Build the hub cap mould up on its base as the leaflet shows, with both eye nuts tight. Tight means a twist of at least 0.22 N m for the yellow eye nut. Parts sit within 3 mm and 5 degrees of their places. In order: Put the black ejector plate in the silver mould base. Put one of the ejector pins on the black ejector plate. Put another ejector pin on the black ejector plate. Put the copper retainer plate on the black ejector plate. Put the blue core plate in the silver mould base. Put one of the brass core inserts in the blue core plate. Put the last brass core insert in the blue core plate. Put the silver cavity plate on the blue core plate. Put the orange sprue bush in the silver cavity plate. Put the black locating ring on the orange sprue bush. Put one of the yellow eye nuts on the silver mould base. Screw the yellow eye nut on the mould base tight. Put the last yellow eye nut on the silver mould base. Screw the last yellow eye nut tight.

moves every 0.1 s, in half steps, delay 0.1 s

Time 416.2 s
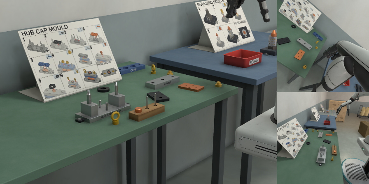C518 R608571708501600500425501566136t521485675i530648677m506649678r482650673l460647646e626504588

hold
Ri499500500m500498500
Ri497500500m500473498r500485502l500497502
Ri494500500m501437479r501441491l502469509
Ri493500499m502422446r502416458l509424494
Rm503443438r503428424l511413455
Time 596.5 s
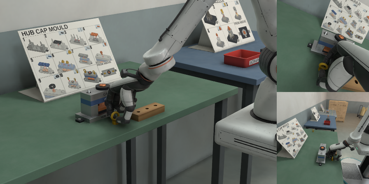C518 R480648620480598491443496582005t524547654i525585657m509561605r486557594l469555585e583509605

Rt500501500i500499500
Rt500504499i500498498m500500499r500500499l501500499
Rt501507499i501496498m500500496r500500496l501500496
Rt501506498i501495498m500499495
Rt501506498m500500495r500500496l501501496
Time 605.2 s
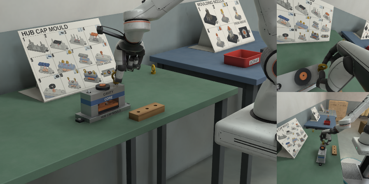C518 R480621656481598505499495600012t524543655i525588657m509563592r486560582l468559574e586508609

R499488489519502489500t497486516i497517516m500500508r500496506l501498505
R497490490517502488500t498485518i498511518m500499507r500498506l500500504
R497490490516502489500t501492512i500505512m500499505r500498506l501500502
R499490489519502489500i500502505r500500503l501500502
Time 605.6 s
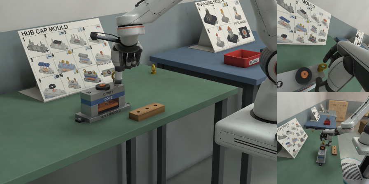C518 R479619655488598518499481598041t521524670i521610672m509562603r486557589l469557581e581510607

R499490489519502489500i500504503r500500503
R497490490517502491500t500499501l500499502
R499492492515502491500t500498501
R501496493511502493500
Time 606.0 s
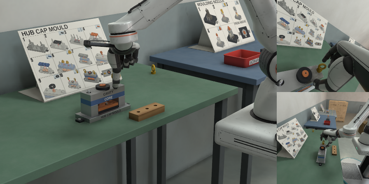C518 R479616653496595532498468595046t522520676i521614678m509562605r486557594l470556583e576512605

R499504492506502495500t499499500
R499514492l501500500
R500518490
R503514490
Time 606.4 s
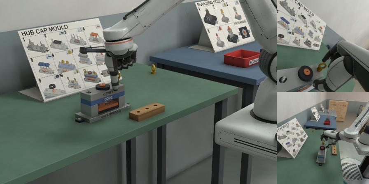C518 R478617651500593537498463593048t521518677i521615678m509562605r486557594l469556584e571514603

R509510489
R517504491
R524500486
R527498478
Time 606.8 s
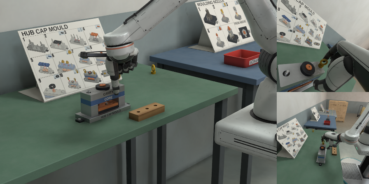C518 R480620649500593537498463593049t521518677i521615678m509562605r486557594l470556584e571514602

R518498471
R504498465
R487500467i500496499
R474498475i500495499
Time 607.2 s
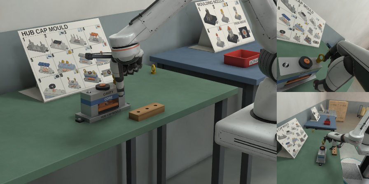C518 R483620643500593537498463593050t521518677i521618678m509562605r486557594l470556584e573513601

R466498491
R465498509
R470500525i501500501
R483500535i502502501
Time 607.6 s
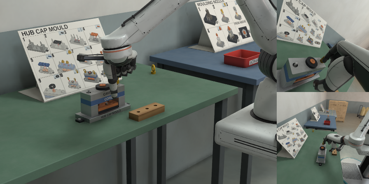C518 R477620640501593537499463593047t521518677i520611677m509562605r486557594l470556584e568516599

R502498537i501504501
R519498535i501506501
R529498525i500508501
R540498511i499507500
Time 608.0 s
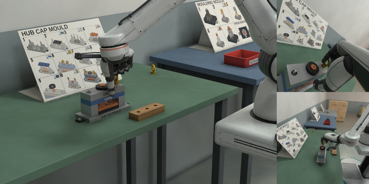C518 R476620647500593537498463593046t521518677i523610678m509562605r486557594l470556584e568516602

R539498492i498505499
R533498477
R517498468i498499500
R500498464i499496500
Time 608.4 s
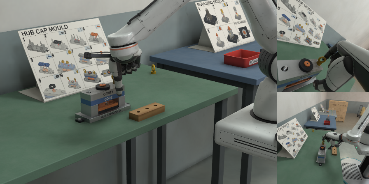C518 R483620647500593537498463593051t521518677i522620678m509562605r486557594l470556584e573513602

R483500469i500494500
R473500479i501492500
R466500494i501493500
R466498511i502495500
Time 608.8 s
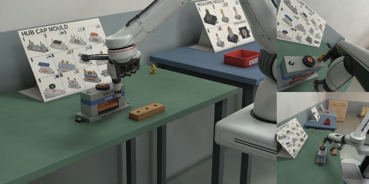C518 R480620640500593537499463593050t521518677i520617678m509562605r486557594l470556584e571515599

R474498528
R485498536
R505498536i501503501
R520498533i500506501
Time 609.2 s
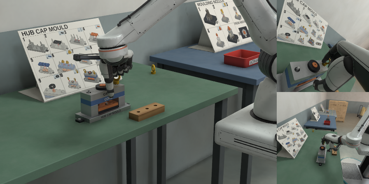C518 R475620644501593537499463593046t521518677i522608677m509562605r486557594l470556584e567517600

R531500522i500509501
R539500508i499509500
R540500491i498507500
R530498475
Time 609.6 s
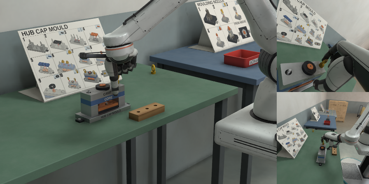C518 R480620649500593537498463593049t521518677i523616678m509562605r486557594l470556584e571514602

R514498465i498499500
R497498465i499496500
R481500472i500494500
R471500482i501493500
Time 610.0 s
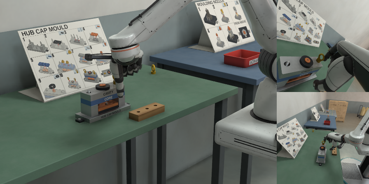C518 R483620642500593537498463593052t521518677i520621678m509562605r486557594l470556584e573514600

R466498499i502492500
R466498514
R477498530
R492498537i501501500
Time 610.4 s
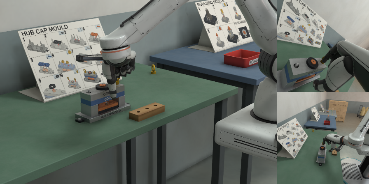C518 R476620641501593537499463593047t521518677i521611678m509562605r486557594l470556584e567517599

R510498536i501503500
R524500531i500506500
R532500520i500509500
R539500505i499510500
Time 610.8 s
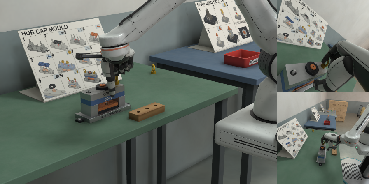C518 R476620648500593537498463593045t521518677i523607678m509562605r486557594l470556584e568516602

R538500487i498507500
R528498471
R510498465
R494498465i499496500
